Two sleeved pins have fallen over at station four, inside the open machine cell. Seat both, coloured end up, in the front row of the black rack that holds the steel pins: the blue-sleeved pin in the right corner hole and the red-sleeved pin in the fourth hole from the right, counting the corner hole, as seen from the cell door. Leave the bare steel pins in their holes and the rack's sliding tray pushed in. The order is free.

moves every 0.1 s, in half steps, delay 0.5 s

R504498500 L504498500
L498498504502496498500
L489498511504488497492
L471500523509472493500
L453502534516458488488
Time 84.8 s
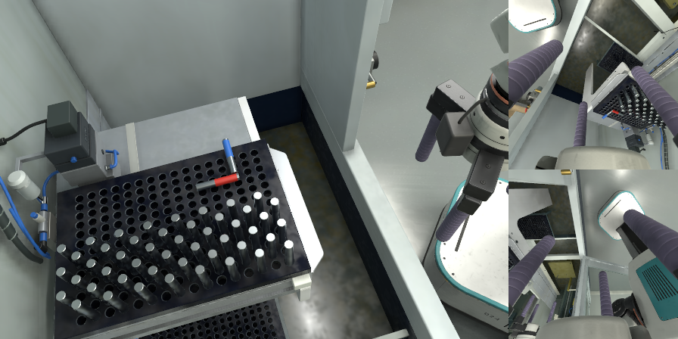C556 R601593428500600500551500586116e671531497 L556616314500600500449500414116e624514375

L438506543516450486500e431530485
L431510548514446484500e427538491
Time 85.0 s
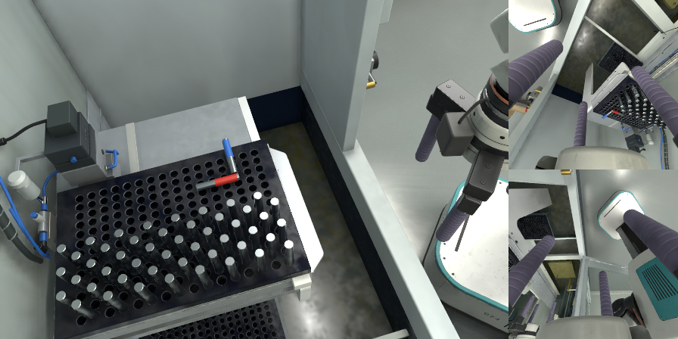C556 R601593428500600500551500586116e671531497 L556616314500600500450500414116e624514375

L429512552512446483489e431542491
L427514551508446485500e435542490
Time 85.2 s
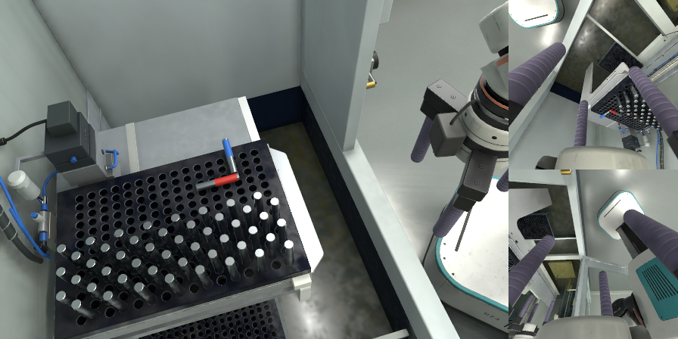C556 R601593428500600500551500586116e671531497 L554615316502600503456503410108e622514374

L427516553506448485488e439542486
L423520555504446486500e443544485
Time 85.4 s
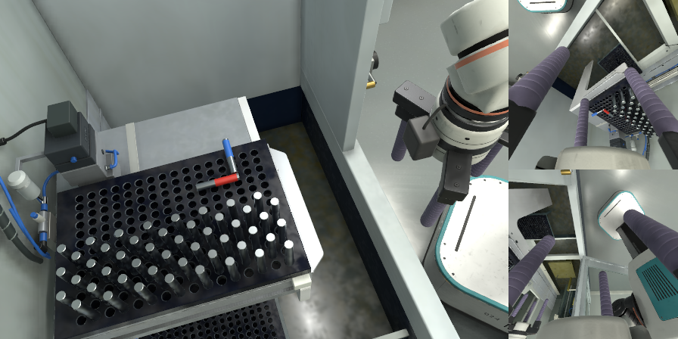C556 R601593428500600500551500586116e671531497 L548616320506599510473511404096e617516372

L420524556500446486489e443552491
L418526556498446486500e442558497
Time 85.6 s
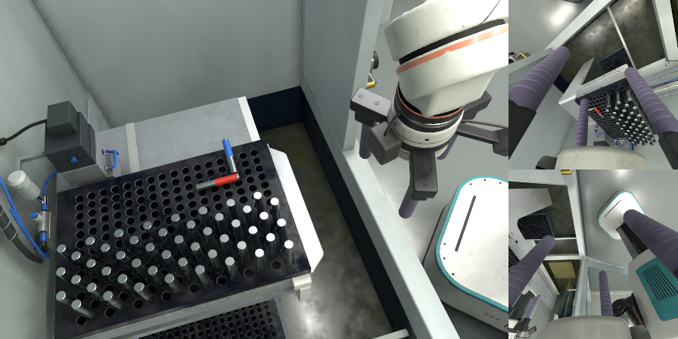C556 R601593428500600500551500586116e671531497 L539618325510598516494516402091e609520371

L418528556496446487488e444558495
L423530555491446489500e450558494
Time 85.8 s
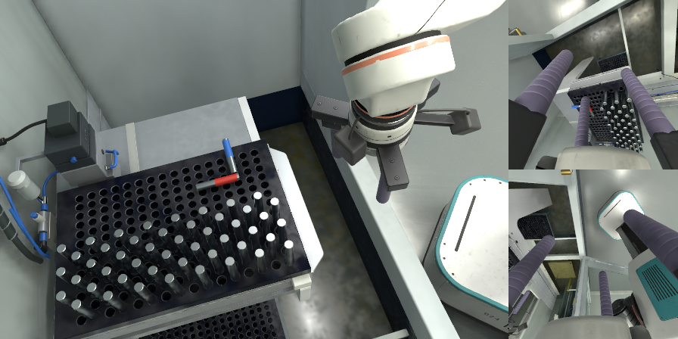C556 R601593428500600500551500586116e671531497 L531620331513597520515518403080e602525370

L425530551489446491500e454560496
L427532549489446493497e456564498
